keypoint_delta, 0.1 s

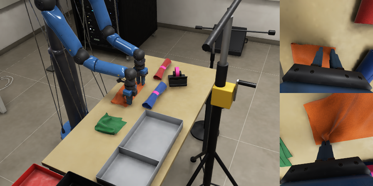R -134 1147 1421, -11 99 6, 47 0 89, 2. L -60 1150 1636, 0 100 0, 88 0 -47, 25. Base. Camera 1165, -4 60 80, 100 6 0

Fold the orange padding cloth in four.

R499499498503501505499501497 L500502500500500500500500500 B500500500
